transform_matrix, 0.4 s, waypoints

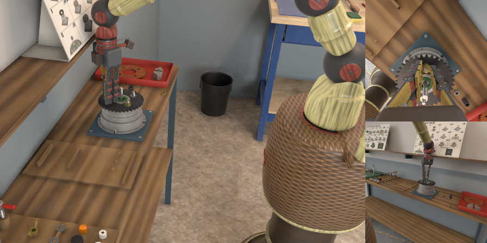R 723 16 124, 0 0 -100, 74 -68 0, 16. Base. Camera 373 1166 800, 7 -84 -54, -99 -12 6
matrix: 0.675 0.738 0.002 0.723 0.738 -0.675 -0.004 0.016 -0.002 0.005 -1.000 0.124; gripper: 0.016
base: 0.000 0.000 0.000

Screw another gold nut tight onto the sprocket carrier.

matrix: 0.994 -0.108 0.000 0.723 -0.108 -0.994 -0.006 0.016 0.001 0.006 -1.000 0.123; gripper: 0.010
